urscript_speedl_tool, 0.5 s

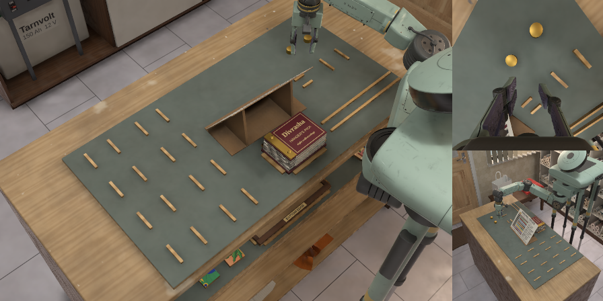R 224 1117 1236, 0 100 -1, 99 0 -13, 42. Base. Camera 1198, -1 80 60, 100 1 0

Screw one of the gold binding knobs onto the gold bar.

speedl(in_tool([0.081, -0.051, 0.033, 0.00, 0.00, -0.11]), a=5)
rq_move(165)
set_base([0.000, 0.000, 0.000])
